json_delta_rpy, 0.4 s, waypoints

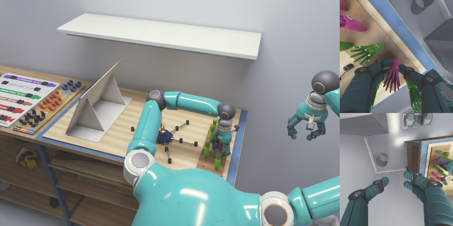R 358 -272 329, 16 1 -99, 0 100 1, 31, tips 0 -25 145, 12 24 147, -12 23 147. L 417 5 79, 0 0 -100, -65 -76 0, 9, tips 0 12 143, 12 -15 146, -12 -14 146. Base. Camera -486 -124 975, 74 30 -60, 38 -92 0

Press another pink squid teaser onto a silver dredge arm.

{"right": {"position": {"x": -0.3, "y": -0.1, "z": 0.2}, "thumb": {"thumb_x": 0.0, "thumb_y": 0.5, "thumb_z": 0.2}, "index": {"index_x": 0.0, "index_y": -0.1, "index_z": 0.1}, "middle": {"middle_x": 0.0, "middle_y": -0.1, "middle_z": 0.1}}, "left": {"position": {"x": -7.1, "y": 5.1, "z": 57.9}, "rotation": {"roll": -0.1, "pitch": 0.0, "yaw": 0.5}, "grip": 0.00, "thumb": {"thumb_x": 0.0, "thumb_y": -33.9, "thumb_z": -22.9}, "index": {"index_x": 0.0, "index_y": 29.4, "index_z": -15.4}, "middle": {"middle_x": 0.0, "middle_y": 29.8, "middle_z": -15.3}}, "base": {"forward": -0.1, "left": 0.2, "turn_left": 0.0}}
